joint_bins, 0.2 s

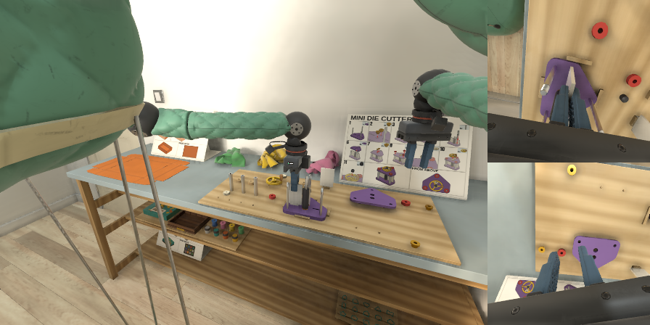R joints 14 52 -16 97 54 -96 -3, 687 -567 191, 0 0 -100, -31 95 0, 30. L joints 48 5 -81 84 48 -89 -16, 627 -234 91, 0 0 -100, 100 -4 0, 4. Torso joints 945. Base. Camera -77 -389 458, 84 41 -36, 42 -91 -5

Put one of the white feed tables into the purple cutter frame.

128 128 128 128 128 128 128 68 127 128 128 126 127 130 127 0 128 128 128 128
